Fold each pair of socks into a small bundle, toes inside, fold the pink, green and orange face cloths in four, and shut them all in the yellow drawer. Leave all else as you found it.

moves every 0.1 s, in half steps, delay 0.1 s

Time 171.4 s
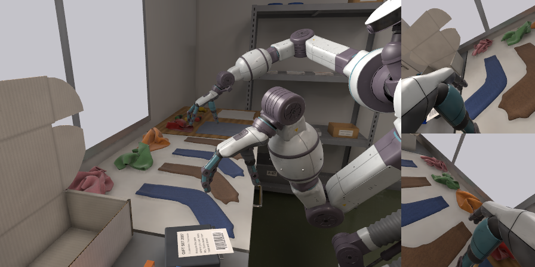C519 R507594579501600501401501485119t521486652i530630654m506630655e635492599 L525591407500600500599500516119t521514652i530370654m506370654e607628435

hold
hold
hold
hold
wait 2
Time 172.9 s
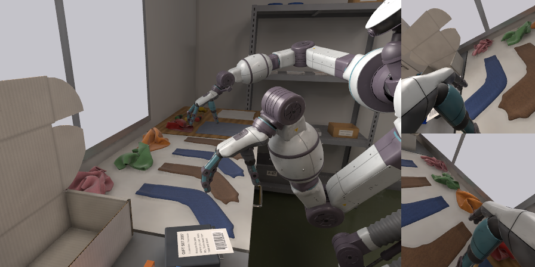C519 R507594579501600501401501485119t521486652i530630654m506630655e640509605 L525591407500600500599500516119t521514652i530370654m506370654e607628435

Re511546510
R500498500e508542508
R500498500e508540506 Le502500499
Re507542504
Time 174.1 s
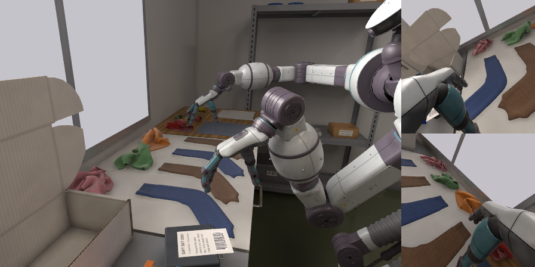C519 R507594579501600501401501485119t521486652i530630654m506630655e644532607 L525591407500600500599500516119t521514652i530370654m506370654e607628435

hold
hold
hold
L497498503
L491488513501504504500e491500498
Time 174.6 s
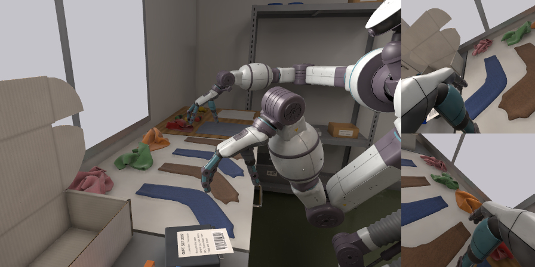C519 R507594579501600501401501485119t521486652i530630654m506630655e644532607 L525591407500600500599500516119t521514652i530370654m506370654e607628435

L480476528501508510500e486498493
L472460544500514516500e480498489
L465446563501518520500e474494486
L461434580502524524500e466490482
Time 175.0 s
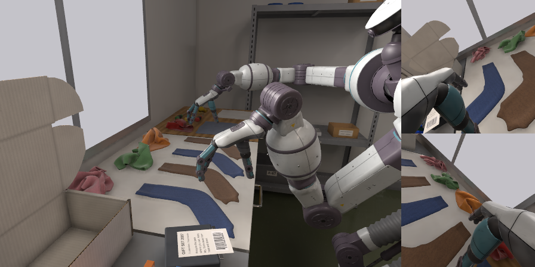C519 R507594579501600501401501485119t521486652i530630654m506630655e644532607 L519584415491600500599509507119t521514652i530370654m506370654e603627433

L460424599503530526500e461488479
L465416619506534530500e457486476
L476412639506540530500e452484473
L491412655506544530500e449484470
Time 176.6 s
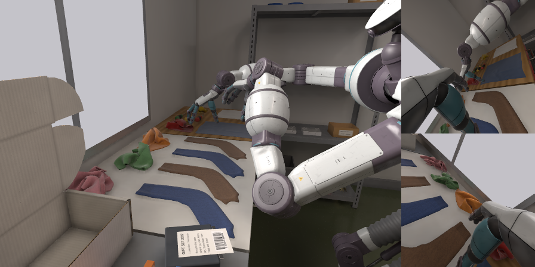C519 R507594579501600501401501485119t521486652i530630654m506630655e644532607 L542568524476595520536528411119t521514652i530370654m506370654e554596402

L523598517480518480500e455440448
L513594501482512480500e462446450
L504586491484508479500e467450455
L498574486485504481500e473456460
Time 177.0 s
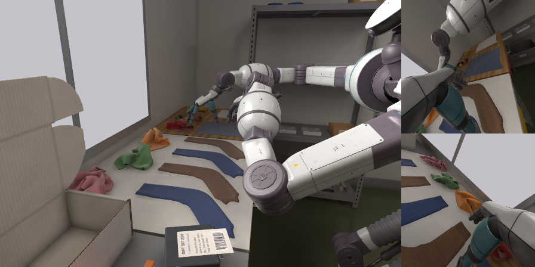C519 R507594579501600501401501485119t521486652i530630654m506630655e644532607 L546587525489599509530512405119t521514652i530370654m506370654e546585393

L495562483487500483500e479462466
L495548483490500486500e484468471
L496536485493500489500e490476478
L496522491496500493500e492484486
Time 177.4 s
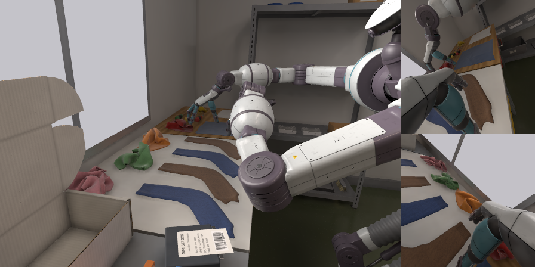C519 R507594579501600501401501485119t521486652i530630654m506630655e644532607 L546598521498600501530501405119t521514652i530370654m506370654e542578387

L497512495
hold
hold
hold
hold
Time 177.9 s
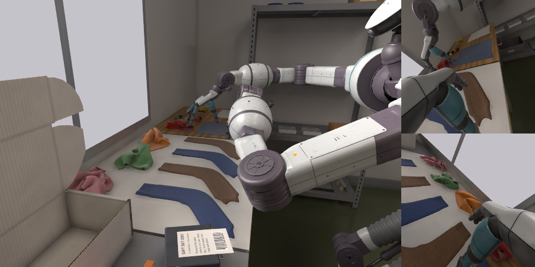C519 R507594579501600501401501485119t521486652i530630654m506630655e644532607 L546599521500600500530500405119t521514652i530370654m506370654e542577386

hold
R501500502
R501498502
R503496503
R503494503
R503492505
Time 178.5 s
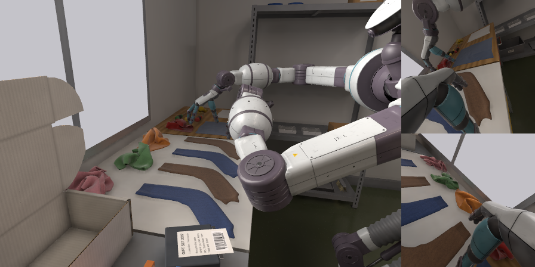C519 R507593579501600501401501485119t521486652i530630654m506630655e644532607 L546599521500600500530500405119t521514652i530370654m506370654e542577386

R502490506502502501500
R504490507
R504490509502502501500e507486502
R505488511e507482502
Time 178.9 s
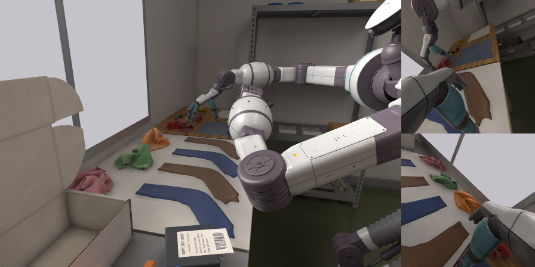C519 R508591581500600502401500486119t521486652i530630654m506630655e646531607 L546599521500600500530500405119t521514652i530370654m506370654e542577386

R505484511502502501500e507482502
R507484513502502501500e511484503
R508482514502502501500e513484503
R508480514502502501500e513484503
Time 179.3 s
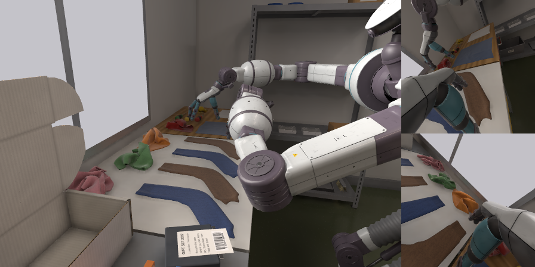C519 R509589583499600504401500487119t521486652i530630654m506630655e648527608 L546599521500600500530500405119t521514652i530370654m506370654e542577386

R510480516502504501500e518482504
R513484517502504501500e516482504
R511478518503504503500e518480504
R513478517503504503500e518482504
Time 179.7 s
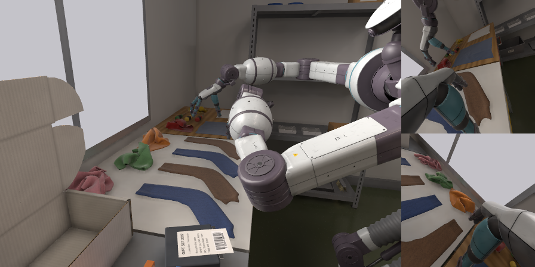C519 R511585586498600506401498490119t521486652i530630654m506630655e651524609 L546599521500600500530500405119t521514652i530370654m506370654e542578386

R513476519503504503500e519480503
R516480521502504501500e519484503
R516476521503504503500e522480505
R518478520503504503500e526480504 Le500500500
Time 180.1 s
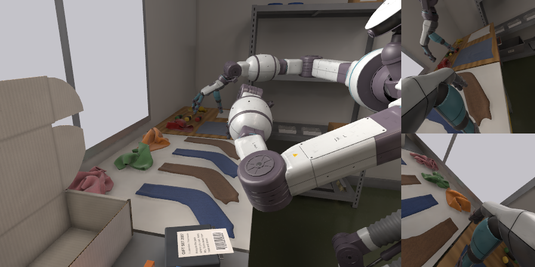C519 R514579591496600508400496493119t521486652i530630654m506630655e655520609 L546599521500600500530500405119t521514652i530370654m506370654e542577386

R520478522503504503500e525480502
R521478524503506503500e530484503
R521478524501506504500e525484502
R522478521501506504500e532486502
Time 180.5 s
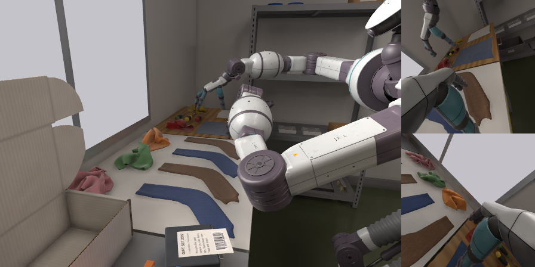C519 R517575595493599510400494496119t521486652i530630654m506630655e661517610 L546599521500600500530500405119t521514652i530370654m506370654e542577386

R525480523501506502500e532488502
R525482523501506502500e533488502
R524482521499506504500e533490502
R525484518499506504500e535490501
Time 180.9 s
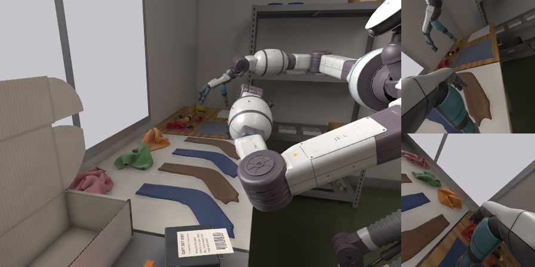C519 R522571600491599511400491501119t521486652i530630654m506630655e667514610 L546599521500600500530500405119t521514652i530370654m506370654e542577386

R525484518499506504500e535494501
R525486518499506504500e531496500
R527488516497506505500e537500501
R526488514495506505500e533500500
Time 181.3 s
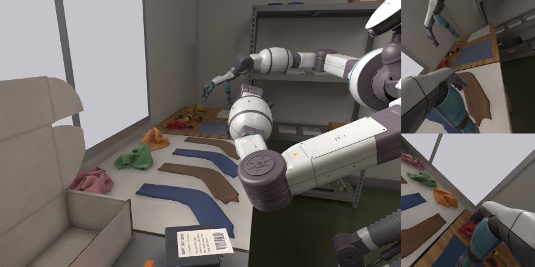C519 R527568603488599510401488504119t521486652i530630654m506630655e675514610 L546599521500600500530500405119t521514652i530370654m506370654e542577386

R526490512495506505500e533504500
R526494512495506505500e535506499
R523496508495506505500e533510500
R522496507495504505500e531508498
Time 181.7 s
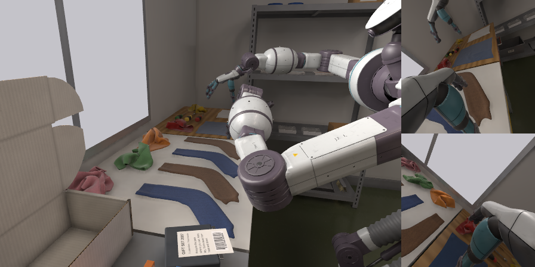C519 R532566606485598508402484509119t521486652i530630654m506630655e682515610 L546599521500600500530500405119t521514652i530370654m506370654e542577386

R522498505495504505500e529514499
R521500503493504506500e531518498
R519502501493504506500e529522499
R516502500493504506500e526524497
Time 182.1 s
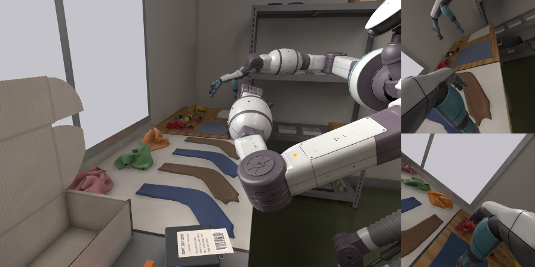C519 R536566607481598505403480513119t521486652i530630654m506630655e688518610 L546599521500600500530500405119t521514652i530370654m506370654e542577386

R515506496491504506500e524528496
R513508493491502506500e520530499
R510508491491502506500
R508510492491502506500
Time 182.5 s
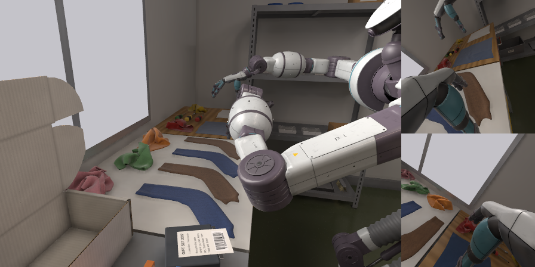C519 R539567605476597499404476516119t521486652i530630654m506630655e692524610 L546599521500600500530500405119t521514652i530370654m506370654e542577386

R504512491491502506500e516534498
R502514493493502506500e510540497 Le499504502
R501516498493504504500e507548496
R499516502493504504500e505554497
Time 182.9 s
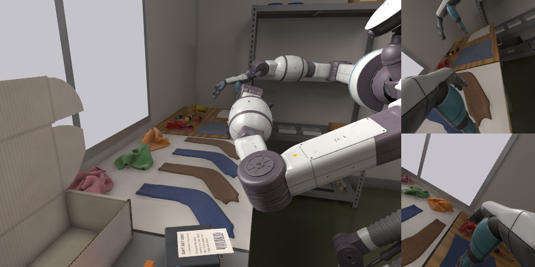C519 R540569604473596496405474519119t521486652i530630654m506630655e695530609 L546599521500600500530500405119t521514652i530370654m506370654e542577386

R497532505490506503500e499562496
R495542512492506500500e495568495
R491534519494508500500e488560495
R491534521495508497500e484558494
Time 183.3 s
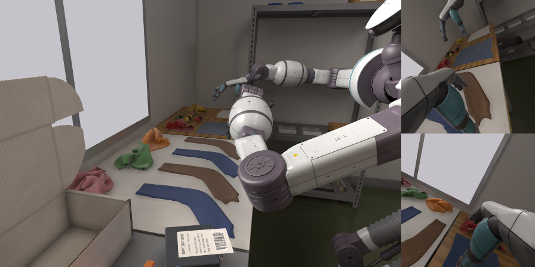C519 R540574606471595492406474524119t521486652i530630654m506630655e694542608 L546599521500600500530500405119t521514652i530370654m506370654e542577386

R489540521497508497500e480560493
R484540519497508495500e478554493
R481542515497506495500e471552493
R478538510497506495500e465548493
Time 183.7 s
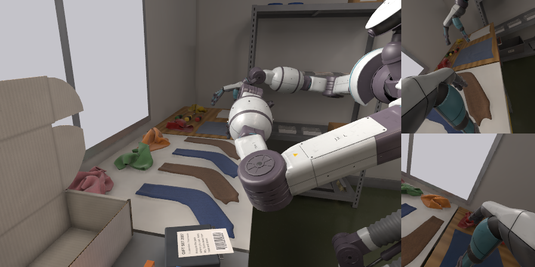C519 R538582610474596490407478530119t521486652i530630654m506630655e689553607 L546599521500600500530500405119t521514652i530370654m506370654e542577386

R474538505498504492500e463550491
R470536497498504492500e456546491
R467534492498504494500e454544489
R463532487498502494500e452538490 L500500500
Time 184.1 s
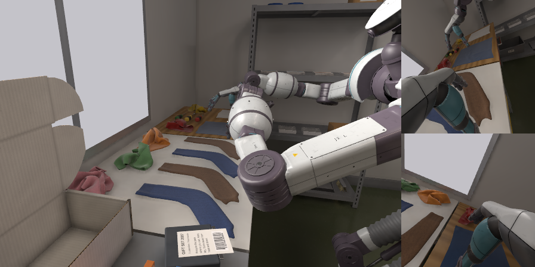C519 R533590611478597488407483533119t521486652i530630654m506630655e681563605 L546599521500600500530500405119t521514652i530370654m506370654e542577386

R461528485498500494500e447534489
R458524480498500494500e446530489
R457520478500500494500e446524489
R458518474500498494500e443522488
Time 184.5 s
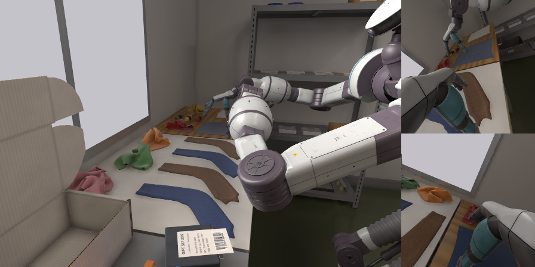C519 R525596608482598487407487534119t521486652i530630654m506630655e670569603 L546599521500600500530500405119t521514652i530370654m506370654e542577386

R456514472500498494500e443520488
R455510470502498493500e443516488
R455508469503498495500e443512488
R456502468503498495500e445508488
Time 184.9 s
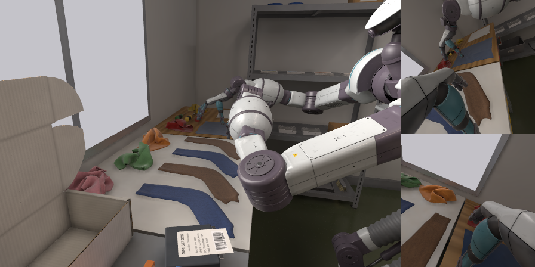C519 R516599602487598487406492533119t521486652i530630654m506630655e658572601 L546599521500600500530500405119t521514652i530370654m506370654e542577386

R458500467503498495500e447506487
R459498469505496495500e447504487
R458496467505496495500e447502487
R460494467505496495500e449498487
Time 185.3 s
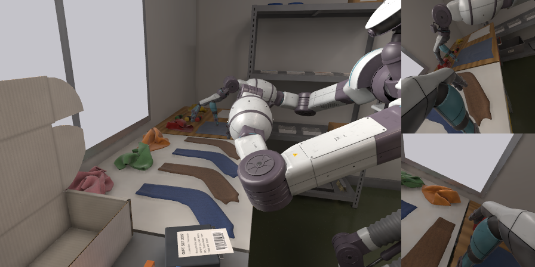C519 R508599596491599489405495530119t521486652i530630654m506630655e647573598 L546599521500600500530500405119t521514652i530370654m506370654e542577386

R461492469503498497500e451496488
R463490470503498497500e453494487
R467490469505496497500e456494489
R468486473505496497500e458492488
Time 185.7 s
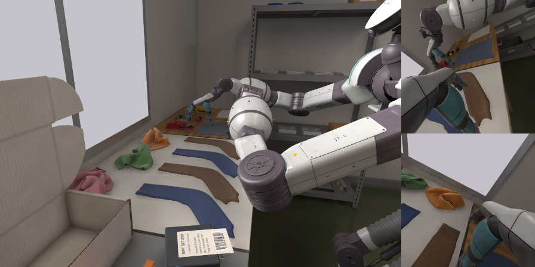C519 R500597589495600492404497528119t521486652i530630654m506630655e638572596 L546599521500600500530500405119t521514652i530370654m506370654e542577386

R470488473505496497500e460492488
R471488477505498497500e464490489
R474486478506498498500e466490490
R478488479506498498500e471492491
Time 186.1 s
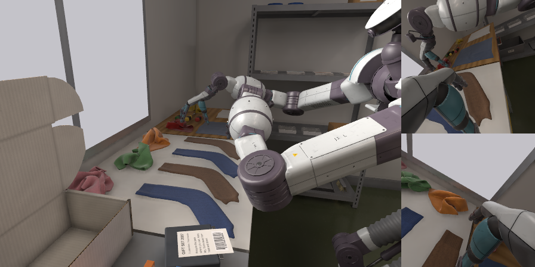C519 R495595585498600495404499526119t521486652i530630654m506630655e630570593 L546599521500600500530500405119t521514652i530370654m506370654e542577386

R480488480504498499500e473492491
R480488480504498499500e475490492
R483490484504498499500
R486492487
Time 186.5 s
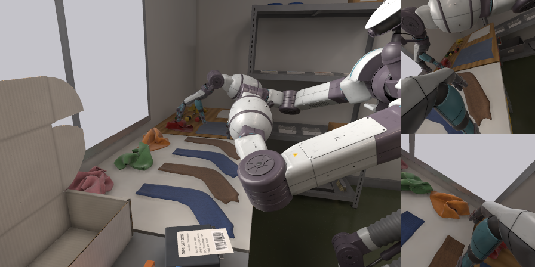C519 R491593581499600498403499525119t521486652i530630654m506630655e625569592 L546599521500600500530500405119t521514652i530370654m506370654e542577386

R487490489501500498500
R489492490501500498500
R492494492
R495496495502498499500
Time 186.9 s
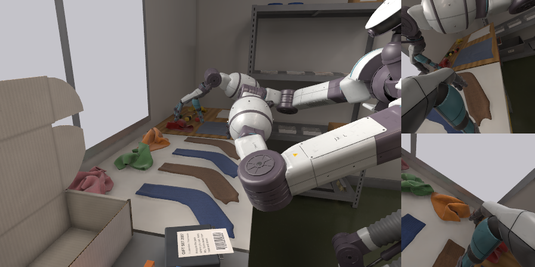C519 R488591579500600499403500525119t521486652i530630654m506630655e622568590 L546599521500600500530500405119t521514652i530370654m506370654e542577386

R497496497
hold
hold
hold
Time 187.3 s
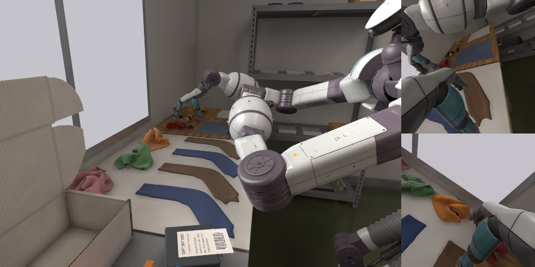C519 R488590579500600500403500524119t521486652i530630654m506630655e621568590 L546599521500600500530500405119t521514652i530370654m506370654e542577386

R500504500t500501500i500499500 L500502500t500499500i500501500m500501500
R502508499t500506502i500496501m500498500e505496505 L501504502t500494501i500504501m500502500
R504514499t500502501i500498501m500497500 L501508504t500498501i500502501m500503500
R506516500t500504501i500496501m500495500 L501510504t500496501i500504501m500505500
R506518500t500504500i500495500m500495500 L501510504t500496500i500505500m500505500
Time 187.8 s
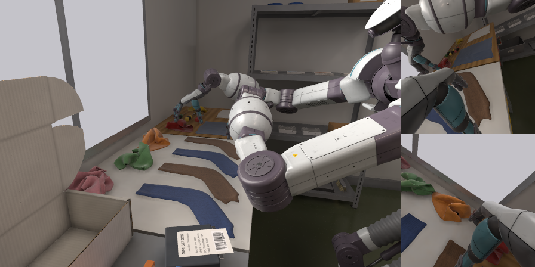C519 R489593579500600500403500524114t521490653i530625655m506626654e622568591 L546601521500600500530500405114t522509653i530375655m506374654e542578387

R504516501t500505500i500495500m500495500 L501510504t500494500i500505500m500505500
R504516499i500496499m500495500 L502510506t500495500i500504500m500505500
R504518499t500504500i500495500m500495500 L502512506t500496500i500505500m500505500
R506520500t500506500i500495500m500495500 L499510504t500496500m500505500
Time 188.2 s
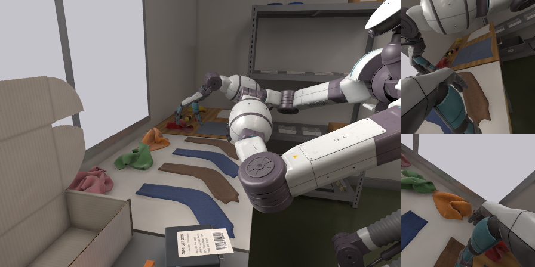C519 R489597578500600500403500524101t522497655i530618654m506620654e624569591 L546603522500600500530500405100t522502653i530382655m506381654e543579387

R506518500t500506499i500495500m500495500 L499510504t500495500i500504500m500505500
R506518500t500505499i500495500m500495500 L499510504t500495500i500504500m500505500
R504516499t500502500i500495500m500495500 L501512504t500495500i500504500m500505500
R504518499t500504500i500495500m500495500 L501512504t500495500i500504500m500505500
